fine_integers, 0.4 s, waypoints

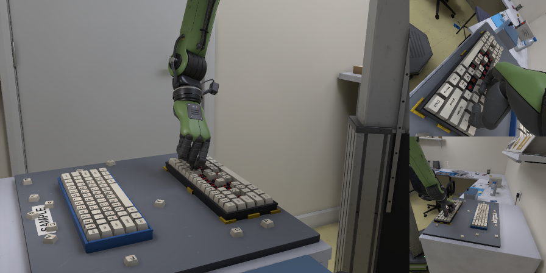R 57 -505 36, 0 -29 -96, 83 53 -16, 12, tips 17 27 106, 18 64 105, 6 43 74, -10 41 66. Base. Camera 954 -338 364, -95 -14 -28, -14 99 1
5706,-50496,3648,14031,26262,-3817,1157,1691,2699,10631,1801,6410,10470,581,4300,7380,-957,4053,6571,0,0,0

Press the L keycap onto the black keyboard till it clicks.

5678,-50604,3621,14055,26250,-3835,1564,1679,2667,10645,1597,7202,11198,625,4319,7352,-957,4049,6548,-5,0,0
